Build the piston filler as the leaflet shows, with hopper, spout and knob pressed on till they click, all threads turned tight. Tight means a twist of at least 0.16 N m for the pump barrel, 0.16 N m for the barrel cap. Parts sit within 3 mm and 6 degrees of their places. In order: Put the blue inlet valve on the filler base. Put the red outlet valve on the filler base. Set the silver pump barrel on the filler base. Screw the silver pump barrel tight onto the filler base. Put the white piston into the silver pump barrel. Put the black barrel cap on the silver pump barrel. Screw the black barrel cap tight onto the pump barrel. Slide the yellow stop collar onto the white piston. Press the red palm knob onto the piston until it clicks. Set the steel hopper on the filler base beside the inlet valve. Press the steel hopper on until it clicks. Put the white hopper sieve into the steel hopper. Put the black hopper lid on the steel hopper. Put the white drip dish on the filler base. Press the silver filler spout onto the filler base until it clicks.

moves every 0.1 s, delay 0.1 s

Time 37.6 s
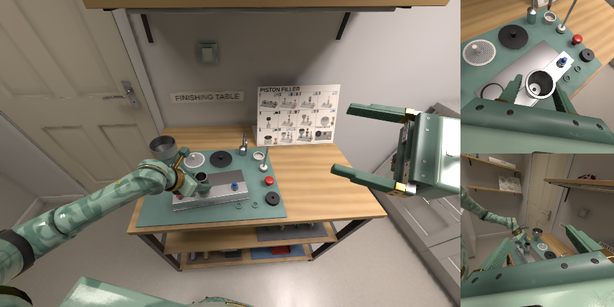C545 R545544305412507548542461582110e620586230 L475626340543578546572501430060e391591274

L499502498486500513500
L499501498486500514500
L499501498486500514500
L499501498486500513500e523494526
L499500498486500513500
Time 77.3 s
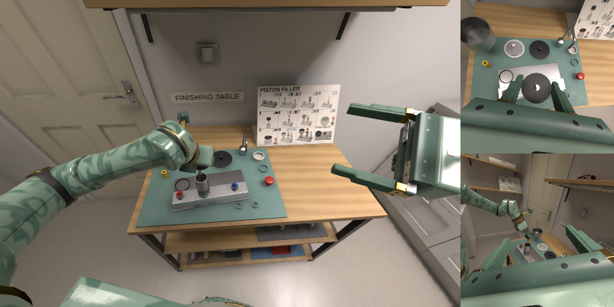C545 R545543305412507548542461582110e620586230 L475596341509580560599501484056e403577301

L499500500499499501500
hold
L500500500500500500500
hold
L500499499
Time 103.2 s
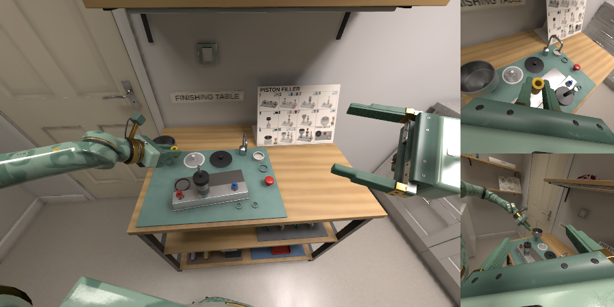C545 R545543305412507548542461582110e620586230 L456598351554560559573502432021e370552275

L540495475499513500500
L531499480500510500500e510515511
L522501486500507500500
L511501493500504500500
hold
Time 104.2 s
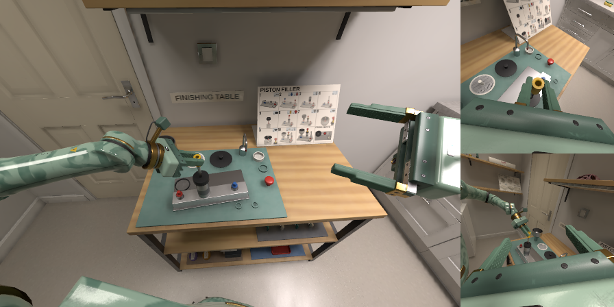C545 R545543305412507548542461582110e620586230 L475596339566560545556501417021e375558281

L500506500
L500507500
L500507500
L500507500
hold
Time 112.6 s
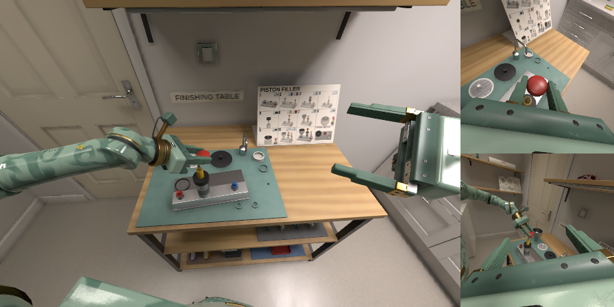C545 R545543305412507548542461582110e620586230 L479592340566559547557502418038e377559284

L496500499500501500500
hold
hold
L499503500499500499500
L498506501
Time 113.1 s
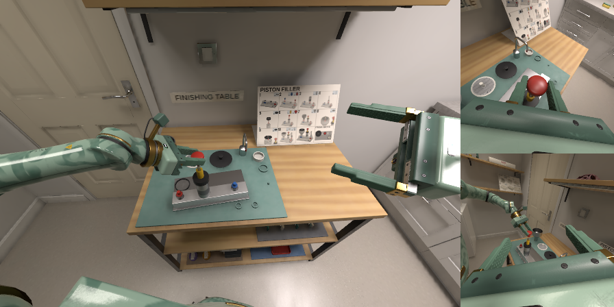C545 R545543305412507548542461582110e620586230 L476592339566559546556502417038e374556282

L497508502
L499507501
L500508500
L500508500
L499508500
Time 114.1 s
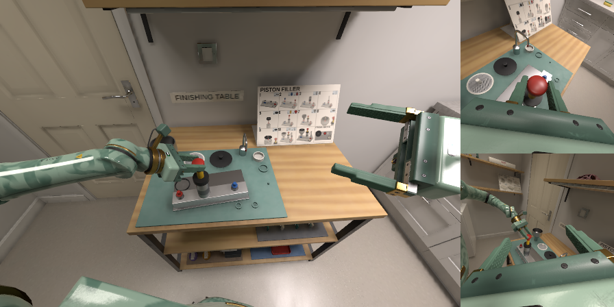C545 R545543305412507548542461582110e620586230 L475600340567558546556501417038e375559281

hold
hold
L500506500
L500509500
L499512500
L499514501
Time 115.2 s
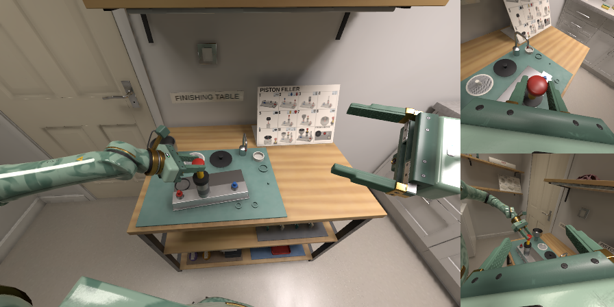C545 R545543305412507548542461582110e620586231 L475601340568557546556501417038e374559281

hold
hold
hold
L499502500499500501517
hold
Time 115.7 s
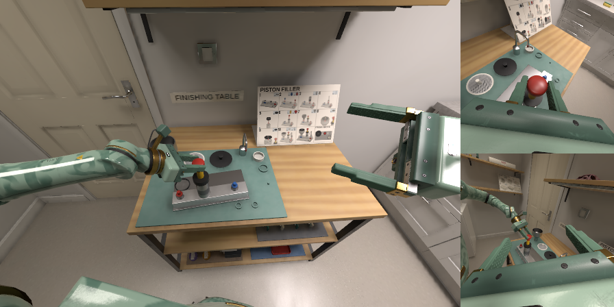C545 R545543305412507548542461582110e620586230 L475601340567558546556501417040e375559281

hold
hold
L499497499
L494490495
L487482493501499499500
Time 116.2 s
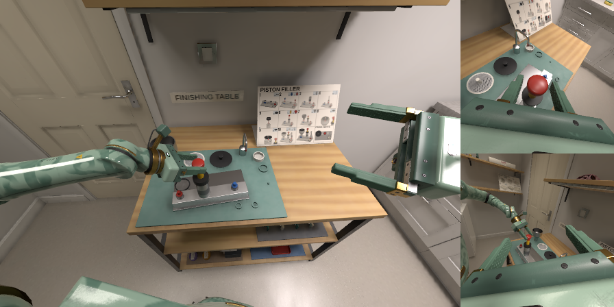C545 R545543305412507548542461582110e620586230 L474600339567559545556500417055e375559281

L479479497501497499500
L473483506500494500500
L469495524500489500500
L466507540500484500495
L465515546500482500500
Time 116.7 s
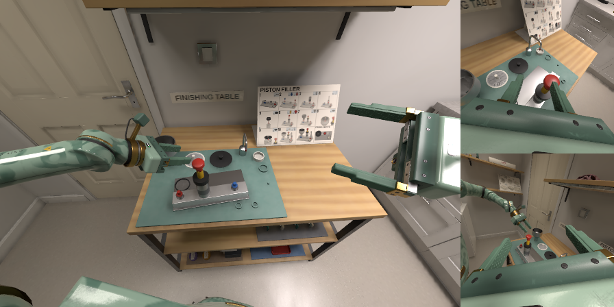C545 R545543305412507548542461582110e620586230 L461594345561558554566501425055e369550274

L466517546500482500492
L467520544501482500500
L467524543501482500492
L469529539500482500500
L473531534500483500497
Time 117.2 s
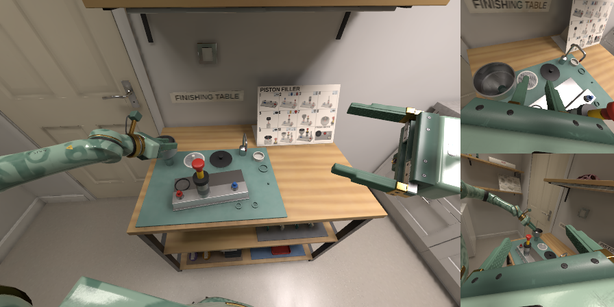C545 R545543305413507548542461582110e620586230 L443605368541558571586501449034e372556277

L480526525501486500500
L486519516501490500500
L493510507
hold
L500501500
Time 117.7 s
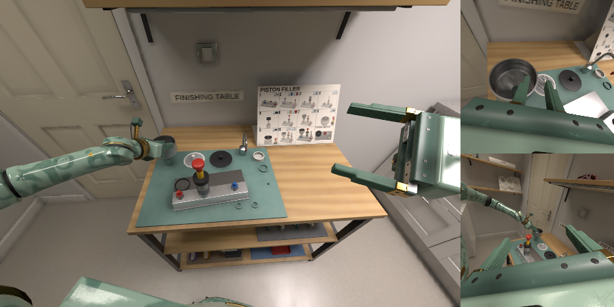C545 R545543305412507548542461582110e620586230 L435615378528557577594501465031e376565280

L500500500
L500501501
L502506504
L504512509
L506516513499499501500
L506518514
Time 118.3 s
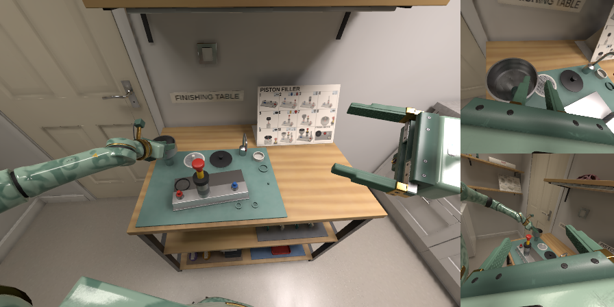C545 R545543305412507548542461582110e620586230 L436618380528557577594501465031e378567282

L505516512
L503511508
L501505504
hold
hold
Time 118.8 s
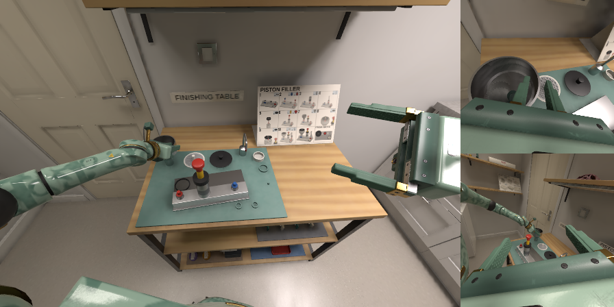C545 R545543305412507548542461582110e620586230 L438625385527558577594501466031e384572286

L500499499500500500470
hold
hold
hold
hold
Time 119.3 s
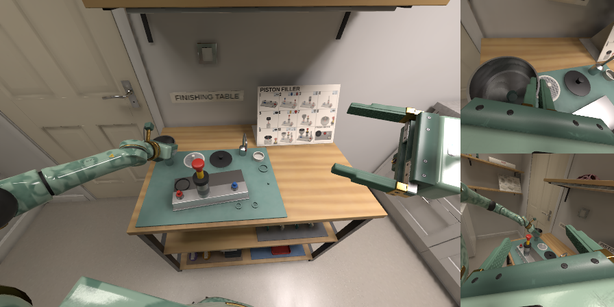C545 R545543305412507548542461582110e620586230 L438625385527558577594501466007e384572286

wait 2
L500488500
L503476500
L519469500e502497505
L535469499
L546472498
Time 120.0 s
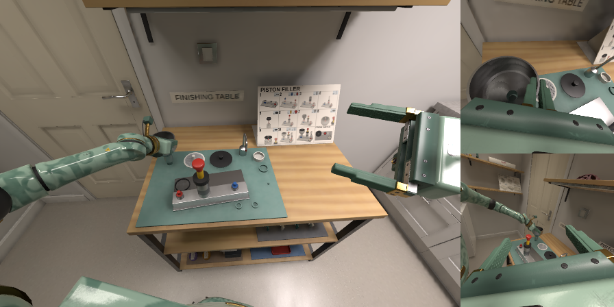C545 R545543305412507548542461582110e620586230 L441617385527559577594501466007e383570287

L550475496
L552480491
L552482487
L551485483
L550487480
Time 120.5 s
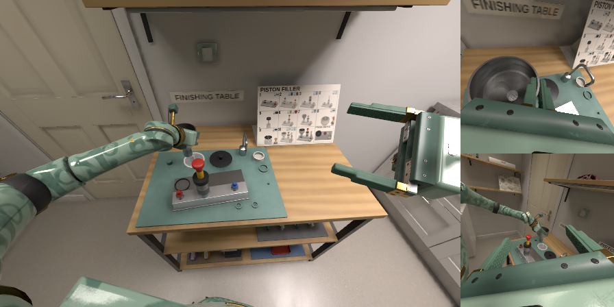C546 R545543305412507548542461582110e620586230 L467605382526558577594501467007e395575296

L549491477
L548493473e535518507
L547495469
L544497466
L541499463
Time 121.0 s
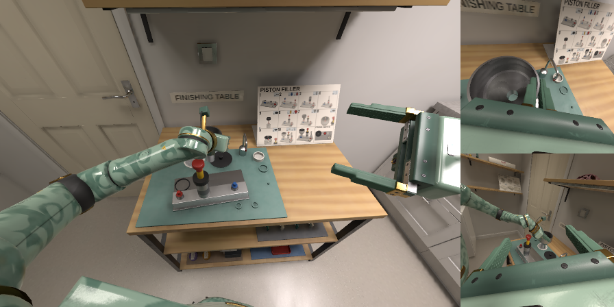C546 R545543305412507548542461582110e620586230 L493601369526558577594501467007e413583301

L538500461
L534502459
L529502460
L522502468
L514501478
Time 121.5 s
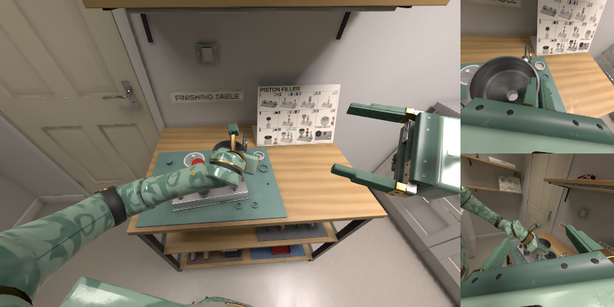C545 R545543305412507548542461582110e620586230 L512602349527558577594501467007e430593298

L507501488
hold
hold
hold
L499500500499500502500
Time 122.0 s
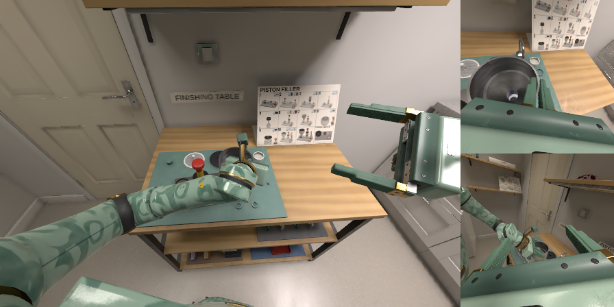C546 R545543305412507548542461582110e620586230 L517602343527558577594501466007e434596296

L499503500
L499507500
L499511500500500501500
L499511500
L499510499
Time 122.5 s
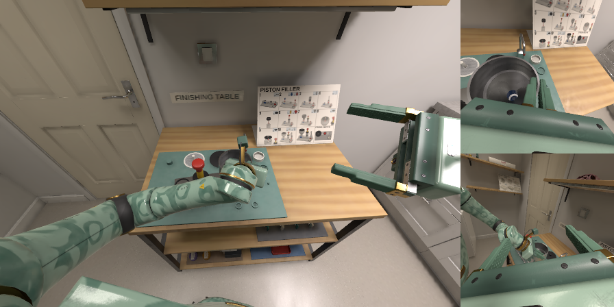C545 R545543305412507548542461582110e620586230 L516606343526559576594502467007e434596296

L499509499
L500508499
L500509499
L499512499
L499508501
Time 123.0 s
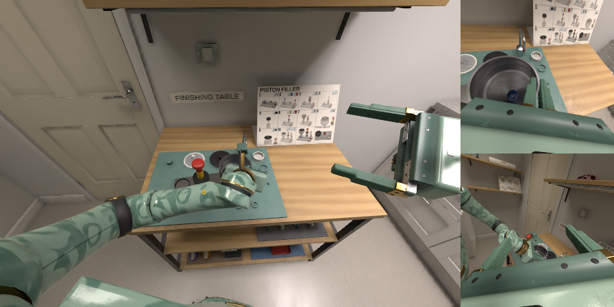C545 R545543305412507548542461582110e620586230 L516612343526559576594502466007e432597295

hold
L499500500
hold
L499501500500500500516
hold
hold
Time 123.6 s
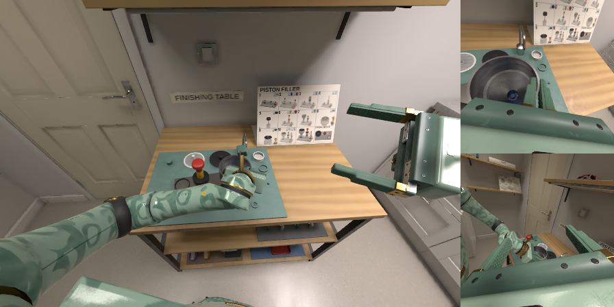C545 R545543305412507548542461582110e620586230 L516613343526559576594502467012e432597295

L500499500
L500497500
L500490500
L499483500500500500518
L495480500
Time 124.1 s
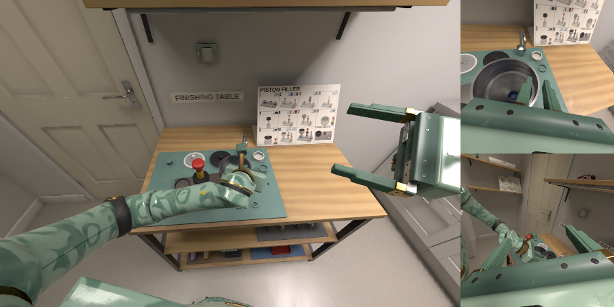C545 R545543305412507548542461582110e620586230 L516610343526559576594502467025e432597295

L488481501500500500538
L479488503
L473496505500500500527
L476500504
L482501503
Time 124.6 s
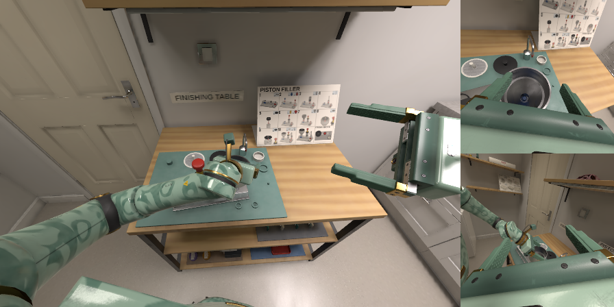C545 R545543305412507548542461582110e620586230 L507604345526559576594502466097e425595296

L491504501
L497507500
L500508500
L500508500
hold
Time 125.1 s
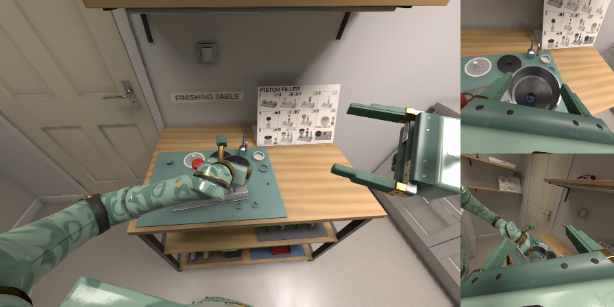C545 R545543305412507548542461582110e620586230 L503607345526559576594502466097e420594295

hold
hold
L499506500499500500500
L499509500
L499512499
L500514500
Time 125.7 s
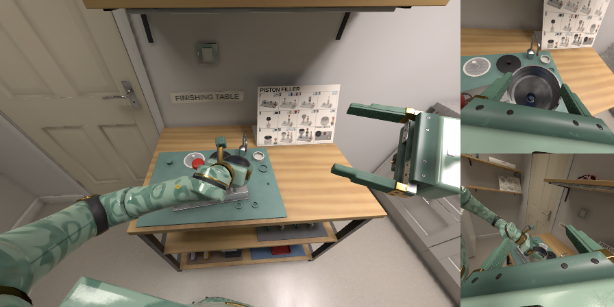C545 R545543305412507548542461582110e620586231 L503608346527558577594501466097e419594295

hold
L499512500
L499507500
L499502500
L499501500
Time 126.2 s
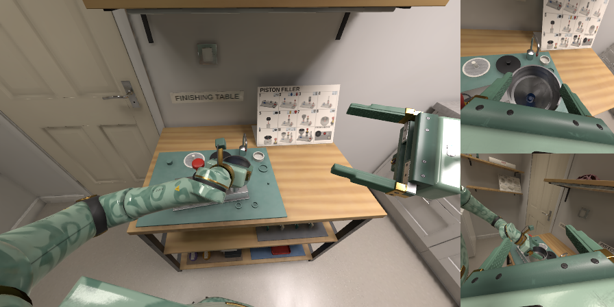C545 R545543305412507548542461582110e620586231 L503608346527557577594501466097e419594294

hold
hold
L497492493
L494481486500500500500
L488470487
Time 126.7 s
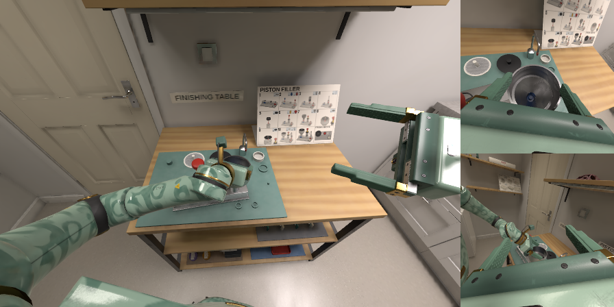C546 R545543305412507548542461582110e620586230 L503607344526559576594501466097e419594294

L482466495500499500500
L474469513499497501500
L467475529498496501500e481483508
L462484538498496501500e473480506
L461493540498496500496e470480502
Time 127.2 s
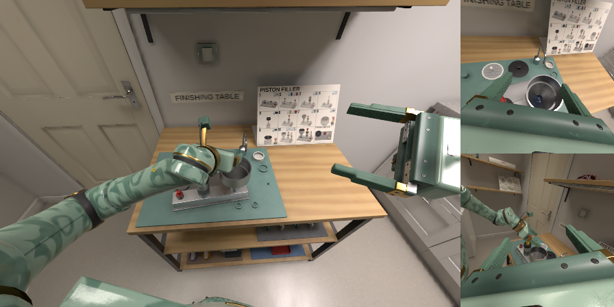C545 R545543305412507548542461582110e620586230 L492592347524560576595501469097e414590296

L461505539498496500500
L463515538499497500487
L465526535499497501500
L468533532499496501487
L471539528498496500500
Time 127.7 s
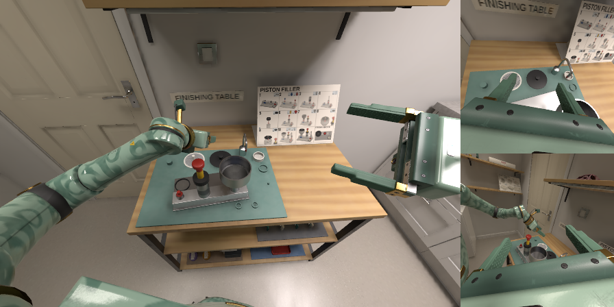C545 R545543305412507548542461582110e620586230 L472596367518563575597501475080e400582294

L474544525498496500487
L477547522499496501500
L480550519499497501488
L482550517498497500500
L484547514498497500492
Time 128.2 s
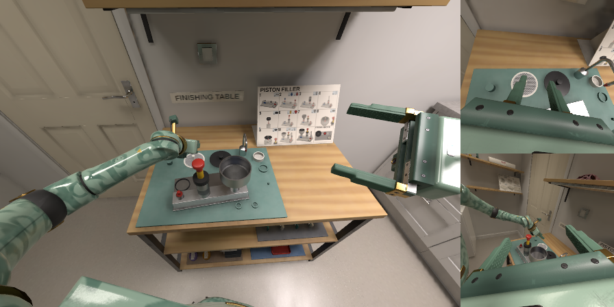C545 R545543305413507548542461582110e620586230 L458620381512566574598501482043e398584291

L489538509499497500500
L493526505
L498513502500499500500
L500505500
hold
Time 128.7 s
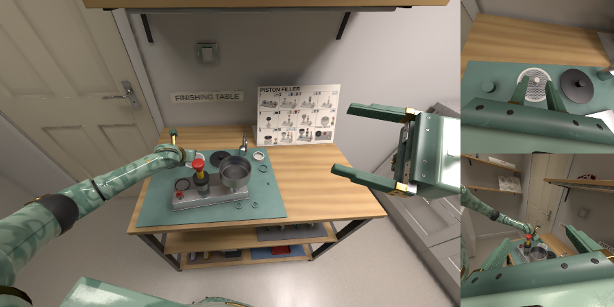C545 R545543305412507548542461582110e620586230 L453636386510567573599501486035e402587291

hold
L501507504
L502515509
L503520512
L502521513
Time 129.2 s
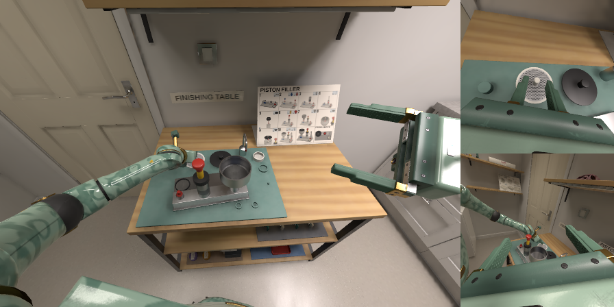C545 R545543305412507548542461582110e620586230 L453640388509567573599501486035e404588292

L502518511499500501500
L501512507
L501506503500500500500
hold
hold
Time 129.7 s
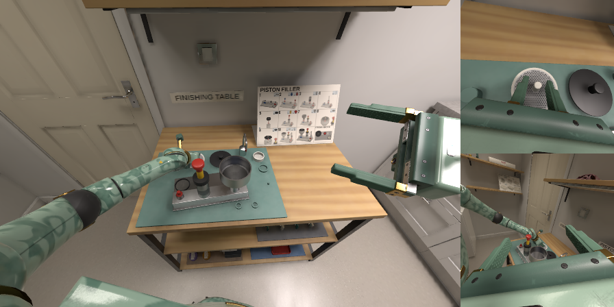C545 R545543305412507548542461582110e620586230 L454648393509568573599501486035e411590295

L499500500500500500466
hold
hold
hold
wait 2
L503489499500502500500
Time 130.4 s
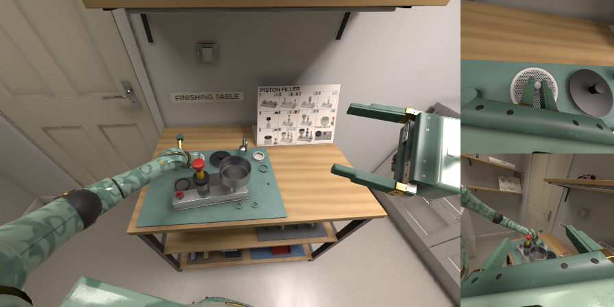C545 R545543305412507548542461582110e620586230 L454648393509568573599502486013e411590295

L508476498500504500500e492496500
L516464496500507500500
L523458495500510500500
L528454493500513500500
L530454490500514500500
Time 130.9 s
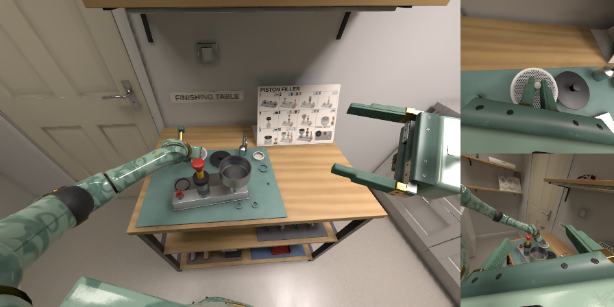C545 R545543305412507548542461582110e620586230 L460635392516568572597502477013e407586296

L531455487500514500500
L532456485499513500500
L534458482499513500500
L534461479500512500500
L534466473500508499500
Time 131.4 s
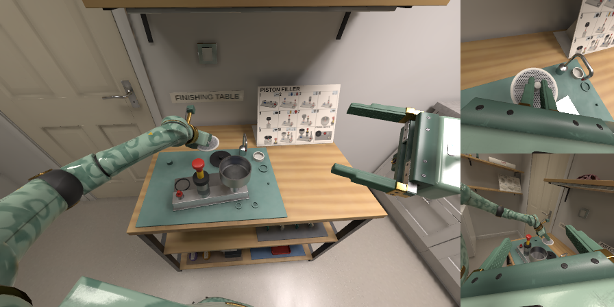C545 R545543305412507548542461582110e620586230 L477612385532568565589502454013e405577301

L534470468499504499500
L533477463499502500500
L530484458e513506503
L526493454
L521500451
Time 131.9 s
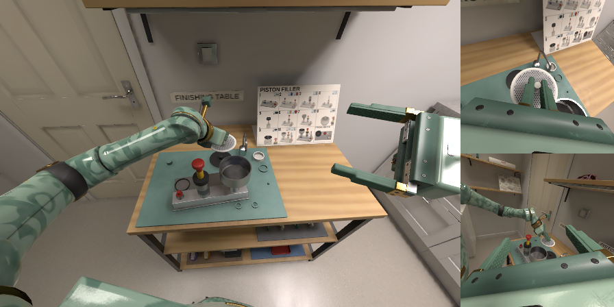C545 R545543305412507548542461582110e620586230 L494598367538568562585501447013e408576304

L515506451
L510511454
L506510464
L503508475
L501505487
